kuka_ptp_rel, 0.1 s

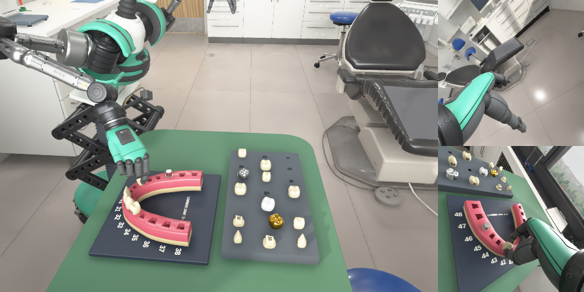R joints 77 139 -76 129 73 -43 54, 314 -579 75, 0 0 -100, 70 -71 0, 6, tips 15 31 124, 16 59 124, 7 45 63, -10 43 55, -22 42 51. L joints 8 76 60 118 87 -105 16, 408 435 278, 0 0 -100, -100 0 0, 96, tips 15 12 123, 21 -106 124, 4 -106 125, -13 -107 122, -28 -104 102. Torso joints 113. Base. Camera 583 -1186 584, -10 83 -55, 99 11 -1

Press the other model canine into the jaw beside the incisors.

R: GRIP(5.5)
R: SET_thumb({thumb_x -1.7, thumb_y -18.9, thumb_z 5.5})
R: SET_index({index_x -2.7, index_y 13.9, index_z 5.0})
